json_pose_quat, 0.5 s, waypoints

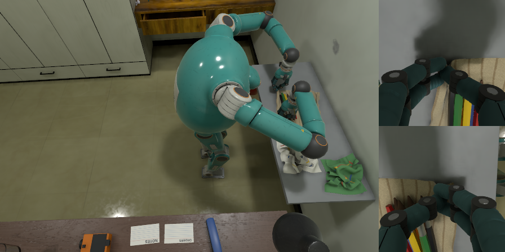R 350 -106 865, -1 0 -100, -100 10 1, 0, tips 0 -2 144, 12 -2 146, -12 -1 145. L 369 113 864, 0 -1 -100, 100 -9 0, 0, tips 0 6 145, 12 -3 146, -12 -4 147. Base. Camera -124 -741 1840, -3 53 -85, 100 -2 -5
{"right": {"position": [0.350, -0.106, 0.865], "rotation": [0.005, 0.672, -0.741, -0.001], "gripper": 0.000, "thumb": [0.000, -0.002, 0.144], "index": [0.012, -0.002, 0.146], "middle": [-0.012, -0.001, 0.145]}, "left": {"position": [0.369, 0.113, 0.864], "rotation": [0.005, 0.737, 0.675, -0.005], "gripper": 0.000, "thumb": [0.000, 0.006, 0.145], "index": [0.012, -0.003, 0.146], "middle": [-0.012, -0.004, 0.147]}, "base": [0.000, 0.000, 0.000]}

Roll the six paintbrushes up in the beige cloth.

{"right": {"position": [0.360, -0.108, 0.879], "rotation": [0.005, 0.671, -0.741, -0.002], "thumb": [0.000, 0.004, 0.141], "index": [0.012, -0.005, 0.143], "middle": [-0.012, -0.004, 0.143]}, "left": {"position": [0.379, 0.112, 0.878], "thumb": [0.000, -0.011, 0.136], "index": [0.012, 0.008, 0.140], "middle": [-0.012, 0.011, 0.140]}}
